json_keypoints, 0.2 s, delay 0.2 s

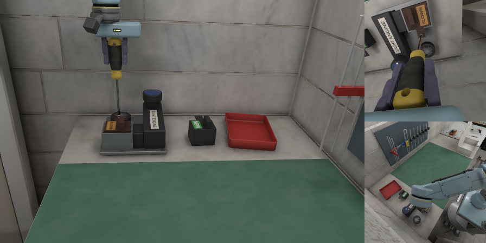R 424 411 222, 1 -9 -100, -100 3 -1, 31. Base. Camera 503 -332 433, 13 88 -45, 99 -12 5
{"arm": {"points": [422.4, 421.2, 341.7, 449.3, 409.9, 222.5, 398.1, 411.2, 221.9]}, "base": [0.0, 0.0, 0.000]}

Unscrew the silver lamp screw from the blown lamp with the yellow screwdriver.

{"arm": {"points": [420.6, 403.8, 337.6, 443.6, 414.1, 218.3, 416.6, 380.6, 218.0]}, "base": [0.0, 0.1, 0.000]}
